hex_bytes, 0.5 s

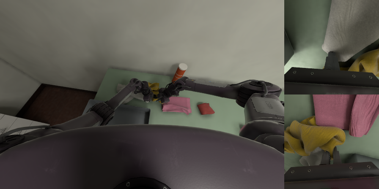R 129 724 336, -36 93 7, 16 14 -98, 7. L 71 767 355, 28 96 -4, 18 -1 98, 0. Base. Head 0 62. Camera 783, 0 88 47, 100 0 0

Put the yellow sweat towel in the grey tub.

86182D77A7EC81B791F5B7FD800804800800800FF4800800800800800
